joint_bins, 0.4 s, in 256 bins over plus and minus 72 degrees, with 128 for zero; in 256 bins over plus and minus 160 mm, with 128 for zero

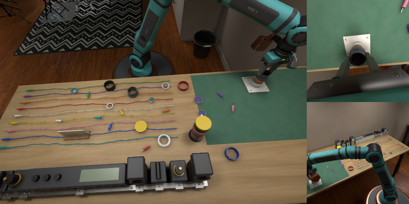R joints -61 20 86 0 75 -130, 444 685 856, 0 0 -100, 19 -98 0, 46. Base. Camera 961 160 1432, -52 -5 -85, -2 100 -5

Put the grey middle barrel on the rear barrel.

128 128 128 128 128 214 85 128 128 128
